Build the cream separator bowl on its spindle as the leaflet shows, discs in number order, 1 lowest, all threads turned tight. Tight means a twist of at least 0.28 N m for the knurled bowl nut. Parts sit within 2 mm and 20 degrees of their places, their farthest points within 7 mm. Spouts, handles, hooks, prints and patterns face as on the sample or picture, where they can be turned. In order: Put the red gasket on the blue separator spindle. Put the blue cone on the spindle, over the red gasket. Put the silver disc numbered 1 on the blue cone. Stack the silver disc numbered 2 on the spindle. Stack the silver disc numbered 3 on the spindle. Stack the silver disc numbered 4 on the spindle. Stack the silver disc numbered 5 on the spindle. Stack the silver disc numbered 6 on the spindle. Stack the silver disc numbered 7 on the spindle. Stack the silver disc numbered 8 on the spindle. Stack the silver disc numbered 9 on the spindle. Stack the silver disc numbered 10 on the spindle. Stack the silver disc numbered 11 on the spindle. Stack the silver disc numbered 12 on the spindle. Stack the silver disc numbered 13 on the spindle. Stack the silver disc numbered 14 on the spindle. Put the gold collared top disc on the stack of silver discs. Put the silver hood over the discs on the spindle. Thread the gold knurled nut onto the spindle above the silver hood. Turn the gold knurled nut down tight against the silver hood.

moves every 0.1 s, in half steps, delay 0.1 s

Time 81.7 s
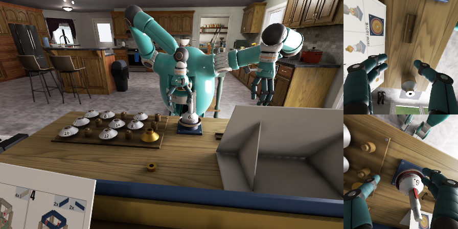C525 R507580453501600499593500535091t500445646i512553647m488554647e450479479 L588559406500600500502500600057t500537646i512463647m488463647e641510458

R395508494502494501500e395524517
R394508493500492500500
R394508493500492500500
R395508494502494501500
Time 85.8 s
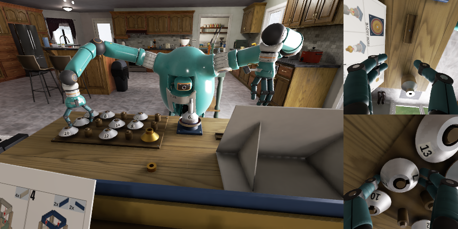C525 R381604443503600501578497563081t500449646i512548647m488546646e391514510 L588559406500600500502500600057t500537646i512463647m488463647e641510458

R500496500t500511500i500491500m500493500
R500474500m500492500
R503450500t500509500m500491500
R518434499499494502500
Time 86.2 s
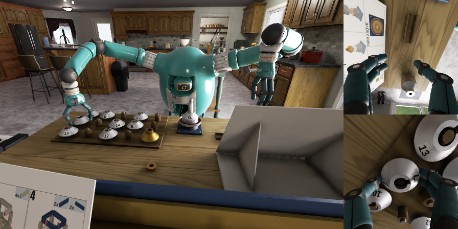C525 R381598443503600500578498563077t500451646i512545647m488545647e391512512 L588559406500600500502500600057t500537646i512463647m488463647e641510458

R538434500500490500500
R570448499500490500500t500510499e508470509
R594466497500490500500e511470499
R605474496500490500500
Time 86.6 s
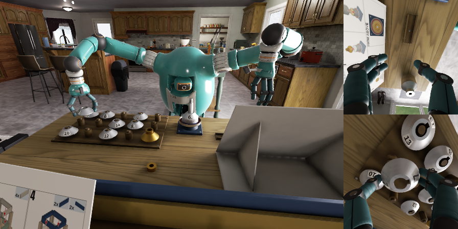C525 R395587443502600500573498568077t500451645i512545647m488545647e393506515 L588559406500600500502500600057t500537646i512463647m488463647e641510458

R606476494501490498500
R605478499501488498500
R605474496500488500500
R605476496500490500500e526474467
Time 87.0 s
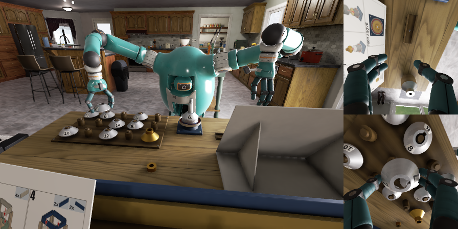C525 R419581442502600500567499574077t500451645i512545647m488545647e396502511 L588559406500600500502500600057t500537646i512463647m488463647e641510458

R606476497501490498500e530470465
R605476499501488498500e532472462
R605474496500488500500e536472460
R605476496501488498500e542474456
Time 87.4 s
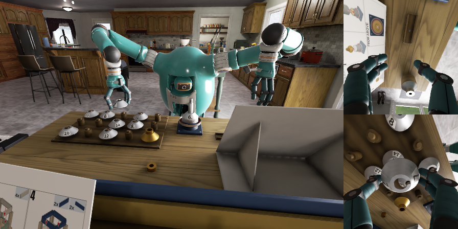C525 R442576442501600501560498580077t500451645i512545647m488545647e403495502 L588559406500600500502500600057t500537646i512463647m488463647e641510458

R605476496500490497500e545476456
R604474497498490499500e549474457
R605474496500488500500e556472455
R606476497500488500500e561476454
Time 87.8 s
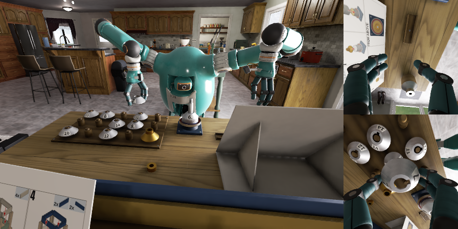C525 R465570441502600501553498585077t500451645i512545647m488545647e415489492 L588559406500600500502500600057t500537646i512463647m488463647e641510458

R605476496500490500500e563478458
R605476496501490498500e568482459
R605474496500488497500e572482463
R604476497498488499500
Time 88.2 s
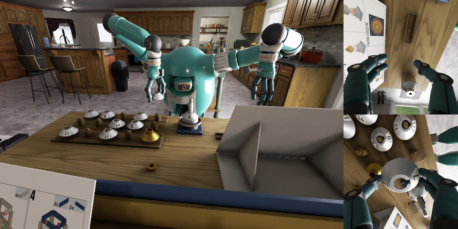C525 R488565441502600502546498589077t500451645i512545647m488545647e430485483 L588559406500600500502500600057t500537646i512463647m488463647e641510458

R606476497498490499500
R606484497500490500500
R605488496500488500500
R603494495498488499500
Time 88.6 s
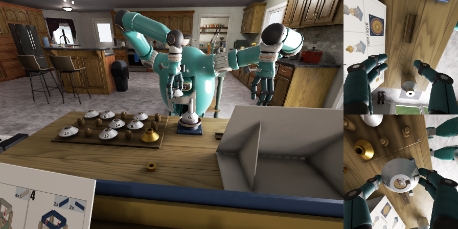C525 R512561440501600502538498592077t500451645i512545647m488545647e448484476 L588559406500600500502500600057t500537646i512463647m488463647e641510458

R594502497498490499500
R562520498500494500500
R528538499
R507548498e511514489
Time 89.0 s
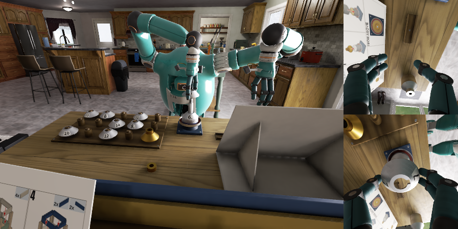C525 R526565440501600502534498594077t500451645i512545647m488545647e461487471 L588559406500600500502500600057t500537646i512463647m488463647e641510458

R500546500
R500528500
hold
hold
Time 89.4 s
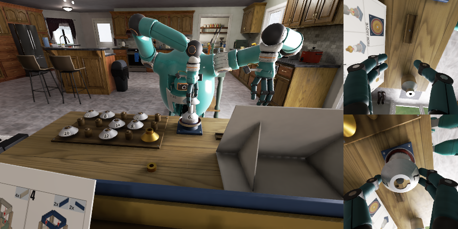C525 R526572440502600502534498594077t500451645i512545647m488545647e462489470 L588559406500600500502500600057t500537646i512463647m488463647e641510458

hold
R497518500
R497534500500500503500
R498538499
R501530498
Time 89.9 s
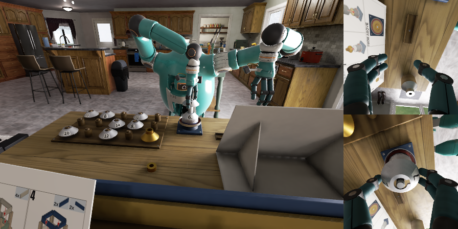C525 R526576440500600502534498594077t500451645i512545647m488545647e463491468 L588559406500600500502500600057t500537646i512463647m488463647e641510458

R500530500
R500530500
R500532500
R500536500t500507500i500495499m500494499
